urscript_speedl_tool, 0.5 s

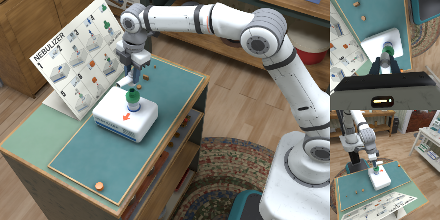R -121 871 829, -12 99 -11, 73 2 -68, 27. Camera 1105, -1 79 62, 100 1 0

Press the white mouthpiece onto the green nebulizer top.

speedl(in_tool([-0.016, 0.018, 0.022, -0.07, -0.02, -0.41]), a=5)
rq_move(252)
